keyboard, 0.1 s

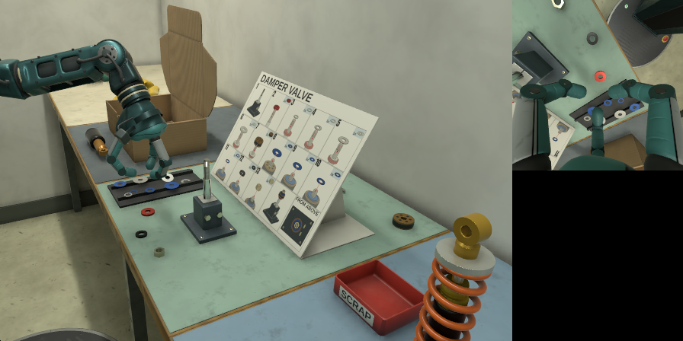R -222 400 824, 0 100 0, -79 0 61, 37, tips 0 -27 137, 23 13 137, -23 13 137. Base. Camera 501, 1 42 91, 100 -3 0

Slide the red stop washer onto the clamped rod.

> a1 f10 w2 x1
